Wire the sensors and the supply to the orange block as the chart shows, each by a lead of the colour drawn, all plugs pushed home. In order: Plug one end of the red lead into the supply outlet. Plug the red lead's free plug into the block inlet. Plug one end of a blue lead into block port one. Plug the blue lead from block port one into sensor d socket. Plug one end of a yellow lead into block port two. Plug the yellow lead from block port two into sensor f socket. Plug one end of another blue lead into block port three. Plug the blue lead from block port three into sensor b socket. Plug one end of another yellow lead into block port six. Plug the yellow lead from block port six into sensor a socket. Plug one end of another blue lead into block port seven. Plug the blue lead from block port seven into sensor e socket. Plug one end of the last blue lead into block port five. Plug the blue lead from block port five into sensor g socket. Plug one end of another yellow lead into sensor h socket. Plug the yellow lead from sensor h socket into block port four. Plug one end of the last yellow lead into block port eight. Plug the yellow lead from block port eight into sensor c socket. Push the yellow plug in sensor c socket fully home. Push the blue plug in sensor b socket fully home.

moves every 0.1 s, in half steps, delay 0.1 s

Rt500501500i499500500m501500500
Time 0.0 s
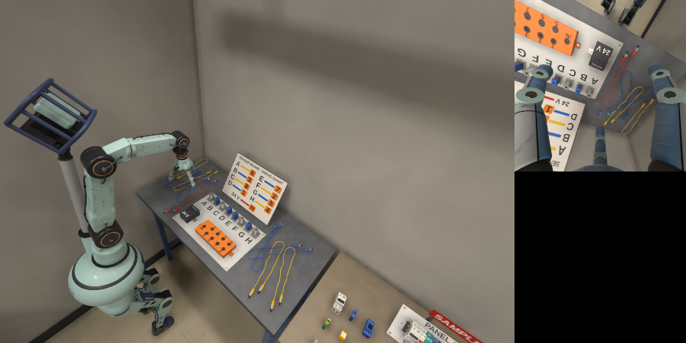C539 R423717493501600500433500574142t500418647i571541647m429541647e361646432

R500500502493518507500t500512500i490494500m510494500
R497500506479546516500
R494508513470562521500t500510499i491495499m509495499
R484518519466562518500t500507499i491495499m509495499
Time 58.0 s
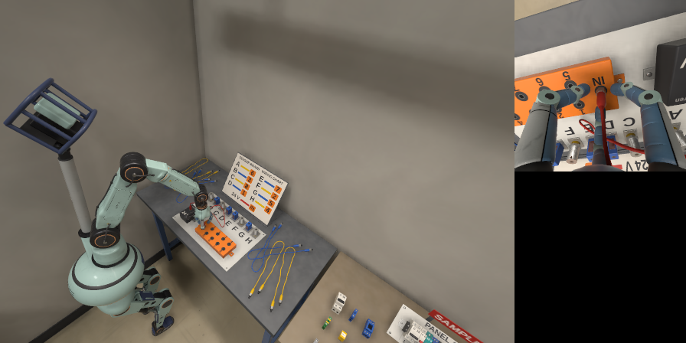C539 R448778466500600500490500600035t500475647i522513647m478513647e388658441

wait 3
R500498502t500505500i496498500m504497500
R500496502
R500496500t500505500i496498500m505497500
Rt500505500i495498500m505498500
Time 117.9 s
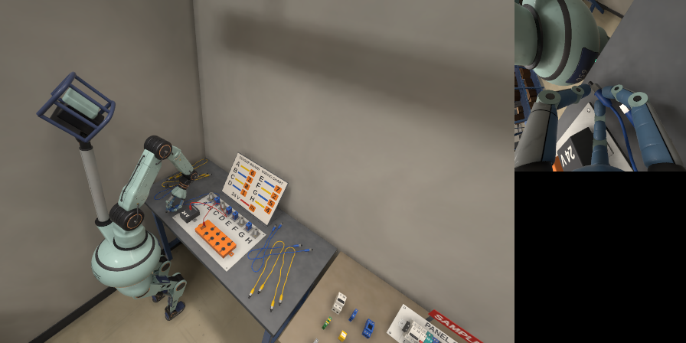C539 R391784498458571444542570557019t500475646i513504646m487507646e393666491

R549410511514496490500
R563404512518496489500
R573406514523494488500
R583410511527494485500
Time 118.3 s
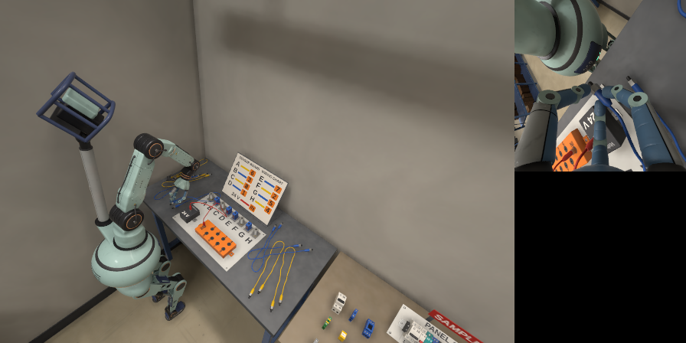C539 R403764501464580452545560566019t500475646i513504646m488507646e387655477

R591418505528494483500
R600432496530492481500
R606446489534492480500
R608464479537492478500
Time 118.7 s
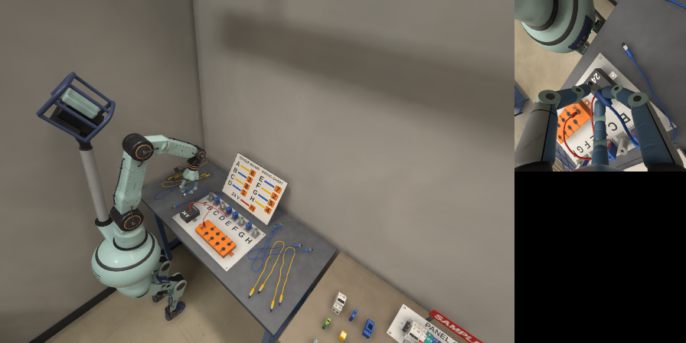C539 R424748502478593471548537580019t500475646i513504646m488507646e382650465

R607478469537492476500
R603488460539492475500
R596496453539490475500
R588502445539490475500
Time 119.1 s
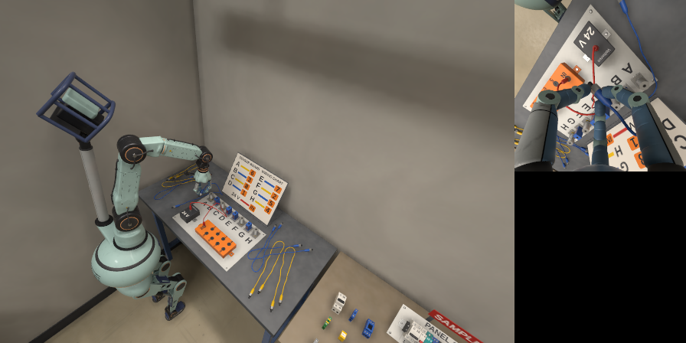C539 R447743496494600498546504589019t500475646i513504646m488507646e380647458

R576506439541492475500
R563510432541492475500
R550516430541492475500
R531528431539494475500
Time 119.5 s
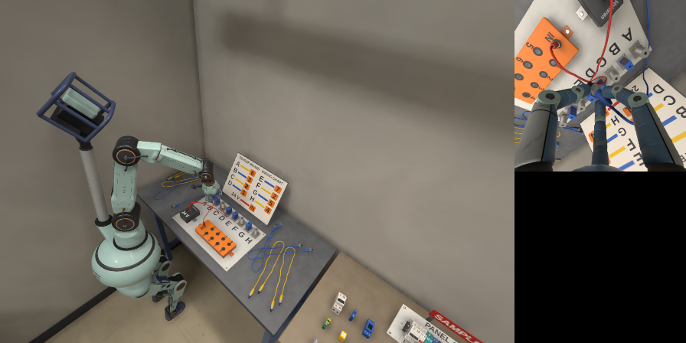C539 R463744483510595529537469588019t500475646i512504646m488507647e380647453

R513538431537494476500
R494546434535492478500
R483556438533492478500
R476566445533494478500
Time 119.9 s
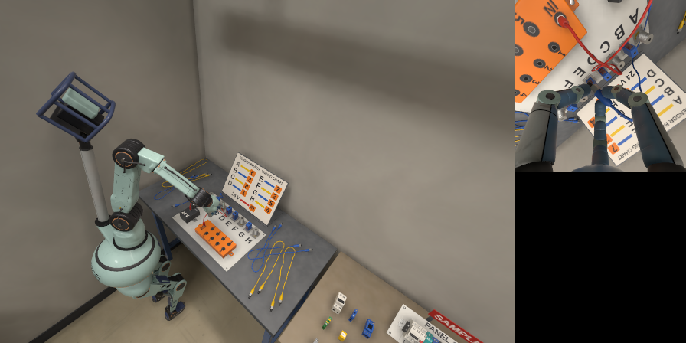C539 R465753469522580555525440576019t500475646i512504646m487507647e387648448

R474568452530494481500
R480564468519496487500
R489554484
R495542495
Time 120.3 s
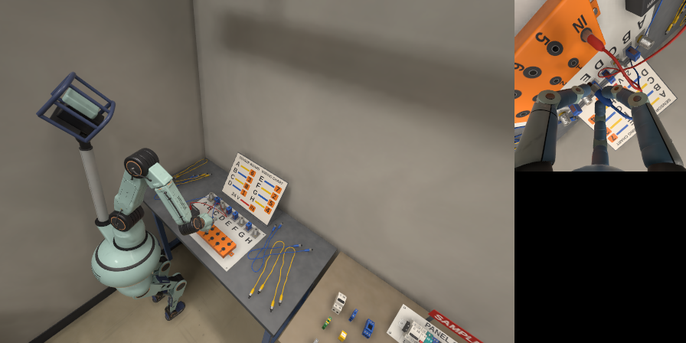C539 R461767460528566570515425565019t500475646i512504646m487507647e402654440

R498528500500500500500
R500514500
R500504500
hold
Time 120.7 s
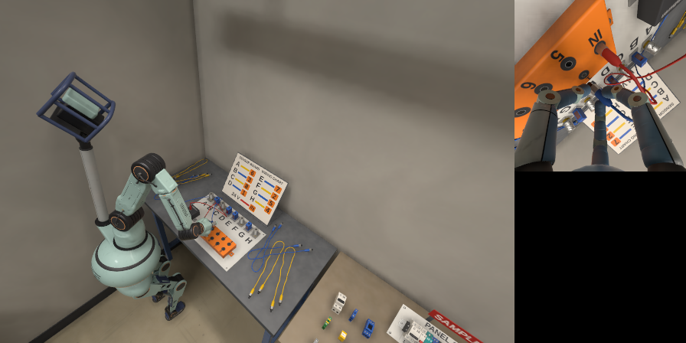C539 R461772460528566570515425564019t500475646i512504646m487507647e405656439

hold
hold
R496504497504500503500
R495510495509500506500
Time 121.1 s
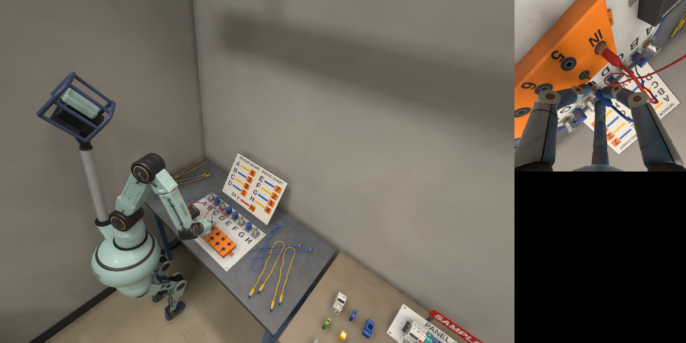C539 R460772460528566570515425564019t500475646i512504646m487507647e405656439

R495512493511500508500
R495510495509500508500
R494510497
R498510500502500500500
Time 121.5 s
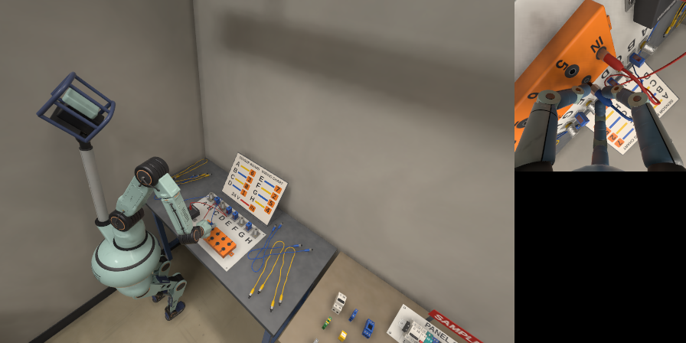C539 R459774459525562574519422559019t500475646i512504646m487507647e410658436

R502508502
R504506503
R506506503
R506506503
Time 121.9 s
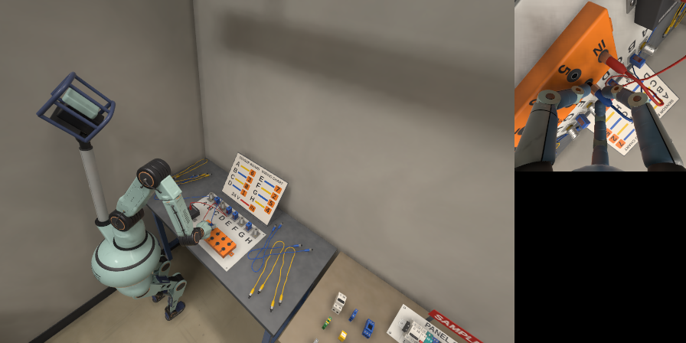C539 R459776459525562574519421559019t500475646i512504646m487507647e411659435

R502506502
R498504500
hold
R500502500
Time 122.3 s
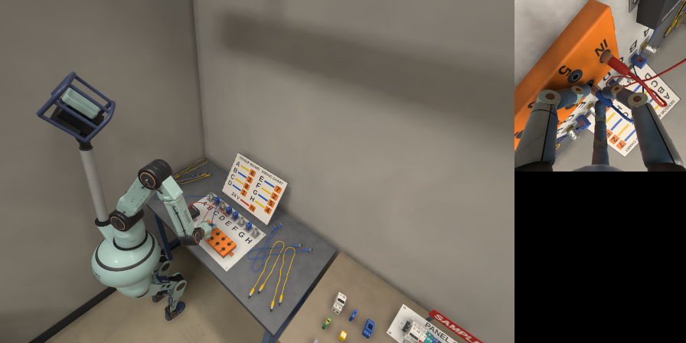C539 R460777460525562574519421559019t500475646i512505646m487508647e412660435

hold
hold
hold
hold
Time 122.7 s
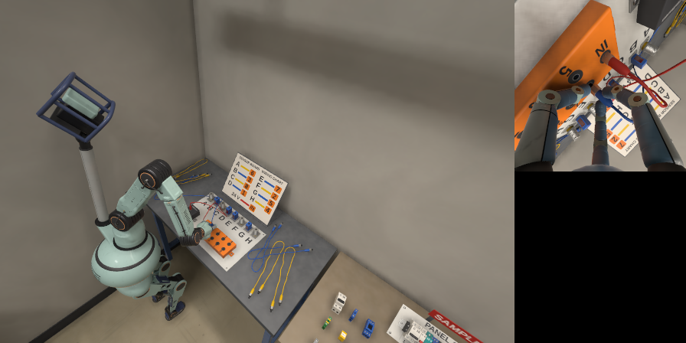C539 R460777460525562574519421559019t500475646i512505646m487508647e412660435

hold
hold
hold
R500504500495500503500
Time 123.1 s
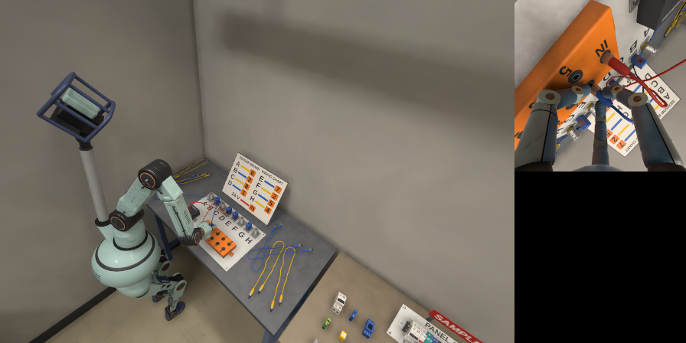C539 R460777460525562574519421559019t500475646i512505646m487508647e412660435

R500506498489500504500
R500508498489500502500
R500510500493500503500
R500508500
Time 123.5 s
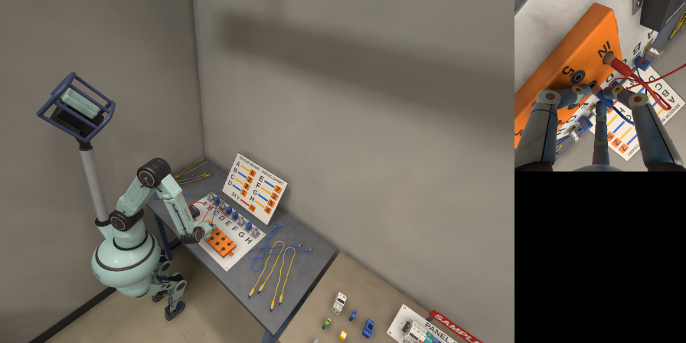C539 R460778459524566571521425563020t500475646i512506647m487510647e411659437

hold
R500504500498500500500t500498501
Rt500497502
hold
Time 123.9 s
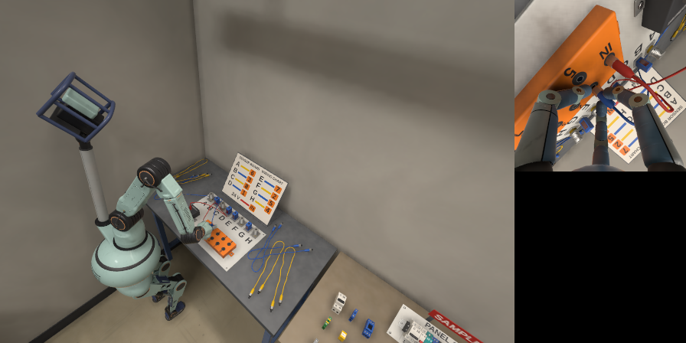C539 R460778459524567570521426564020t500476646i512507647m487510647e410659437

Rt500496502
Rt500495502
hold
Rt500499500i493498497m507497497
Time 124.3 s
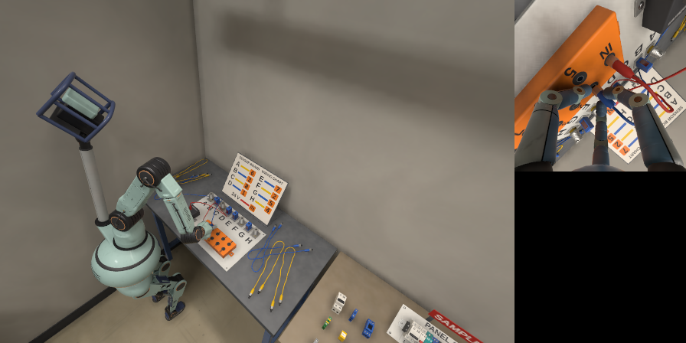C539 R460778459524567570521426564019t500477647i512507647m487510647e410659437

R502502502i498499499m502499499
R500498502493500503500i501501500m499501500
R499496504476500510500t500497500i503502500m497502500
R499494506456498516500i503502500m497502500
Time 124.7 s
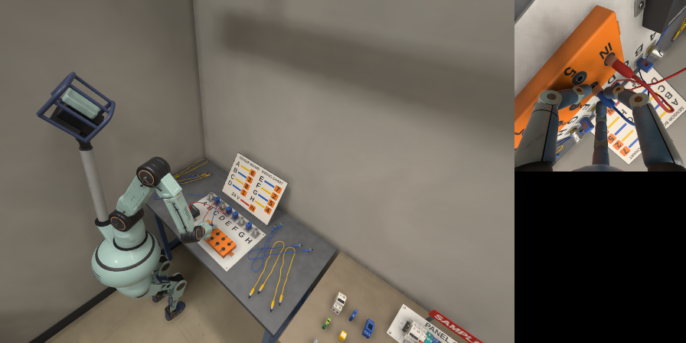C539 R459778459522571567522429567022t500476647i513508647m486510647e407657440

R501492508443498520500t500501500
R504490511435500522500
R506492513435500522500
R509494518437500519500i501501500m499501500
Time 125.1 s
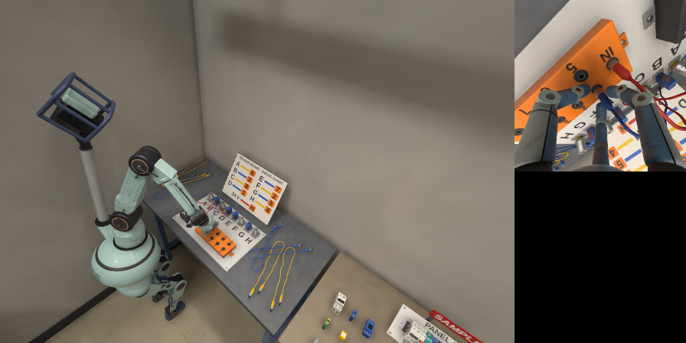C539 R459777460509595531530468590026t500476647i516509647m483512647e397652451

R509498516451500513500i505503500m497501500
R506500509470500509500i506504499m497500499
R502500502485500505500
Ri502501500
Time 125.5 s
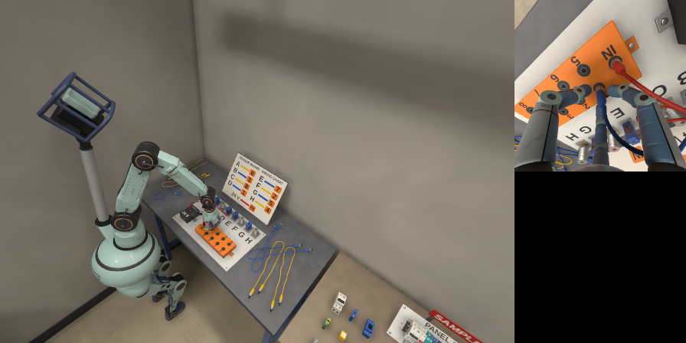C539 R461776462501600501531499595030t500476647i520512646m481512647e398653456

Ri500500501
hold
Ri499499500
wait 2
Rt500505500i495497500m503497500
R498500502
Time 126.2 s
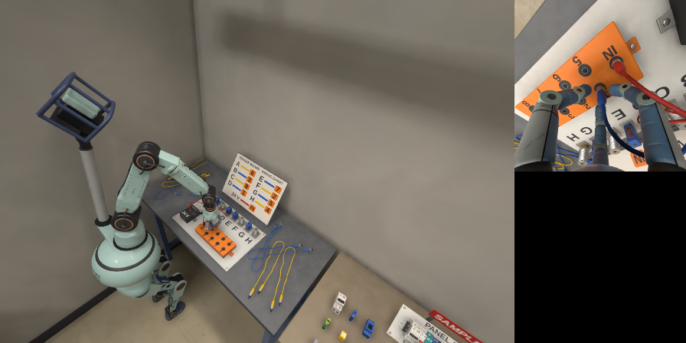C539 R461776462500600500531500595031t500476647i520512647m480512646e398653456

Rt500505500i495497500m503497500
Rt500505500i495497500m504498500
Rt500505500i495497500m504498500
R500502500t500505500i495497500m504498500
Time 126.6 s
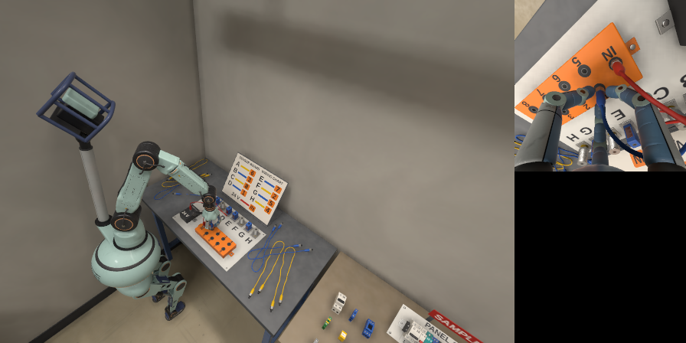C539 R460776462500600500531500595018t500483647i514508647m484509646e398653456

Rt500505500i495497500m504498500
R500504500502500500500t500505500i499499499m504498500
R501506496508500503500t500501500i497499499m501500500
R501508494511500506500t500514493i481489489m517490490
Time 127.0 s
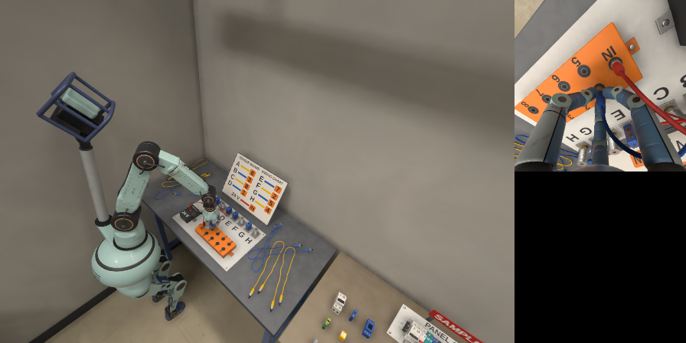C539 R460777462500600500531500595011t500488647i511506648m487507647e398653456

R501512496508500503500t500525483i467481474m531482475
R500516498t500532475i460477460m539477462
R502518500t500531476i461478461m538478463
R504518501t500530477i462478462m538478464
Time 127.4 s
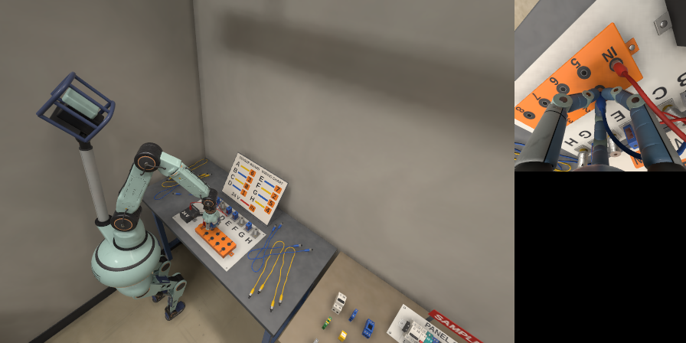C539 R460778462498600505531495595006t500491645i509506646m488507646e400654455

R502518498
R500514498
R500514500
hold
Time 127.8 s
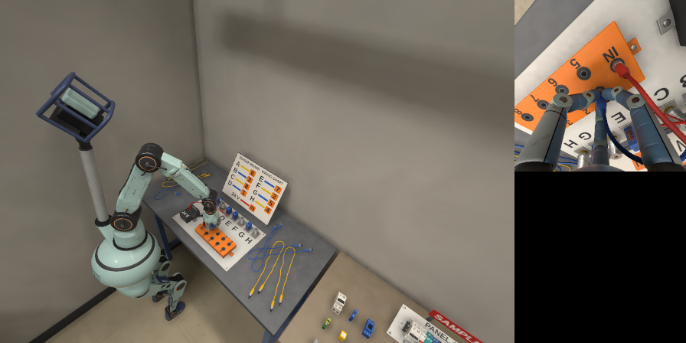C539 R460779461498600506531495595006t500491645i509506646m489508646e401655455

R500512500
R500510500
hold
hold
hold
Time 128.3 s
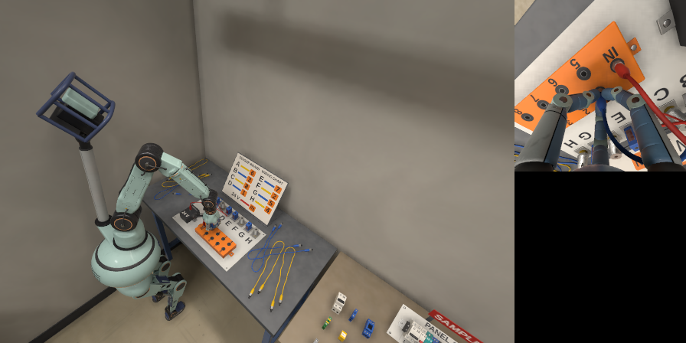C539 R460779461498600506531495595006t500491645i509506646m489508646e401654455

R502506500t500516490i478487484m522487485
R502502500t500501500i499500500m501500500
Rt500498500i501501500m498501500
R500500500t500497500i503502500m497502500
R500498500t500492500i507504500m493504500
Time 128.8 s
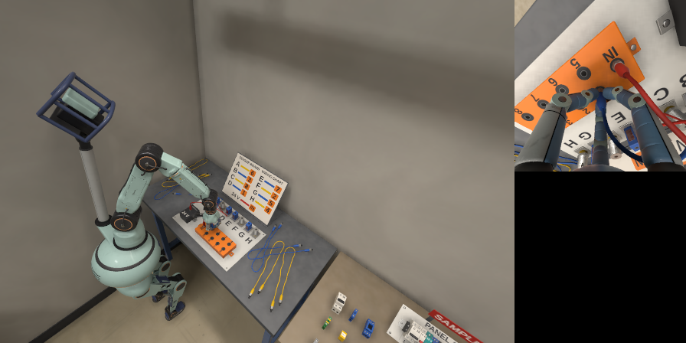C539 R460779461498600505531495595012t500488646i512507647m486509646e401654455

R500492500t500490500i508505499m492504500
R500474500t500492501i506503500m496501500
R500452500t500497501i503501500m500499500
R500424502
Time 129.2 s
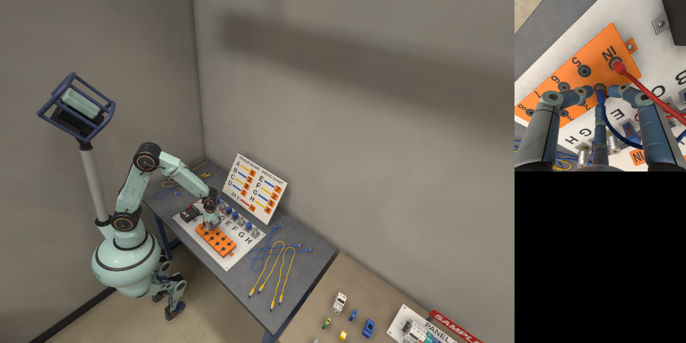C539 R460773462498600505531495595028t500479646i519511646m481511646e397653455

R499400504500502502500
R492390513497508506500
R481394525492516513500
R463426548486530522500t500499500
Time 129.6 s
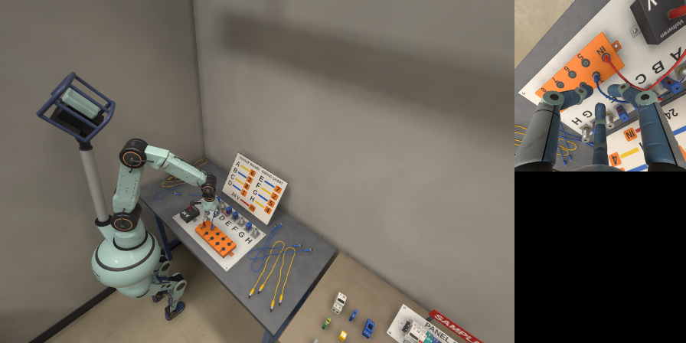C539 R458750464495600503537500593026t500479647i519510646m482511646e385648454

R446460571480542529500
R435486586480542531500
R428496592480540529500
R423500596483538527500
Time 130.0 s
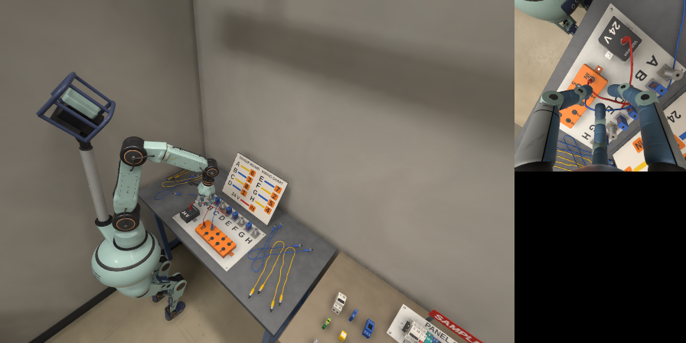C539 R444745481474596493561522576027t500478647i519510646m482510646e385649458

R421500599485536526500
R423502598485536526500
R421504599485536526500
R421508599485536526500
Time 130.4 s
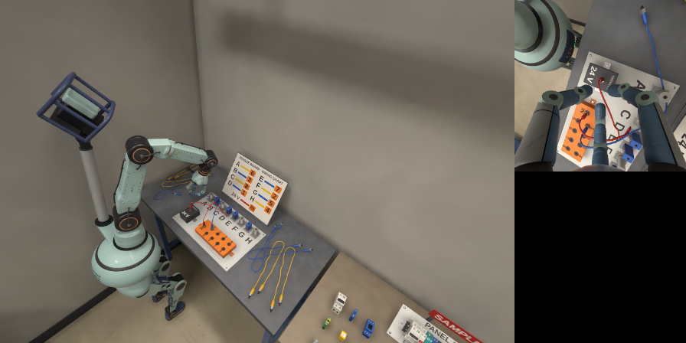C539 R426744502456589491573542554027t500478647i519510646m482510646e388651465

R421514597485536526500
R426528594483538525500
R429544588483540527500
R437568578485540528500
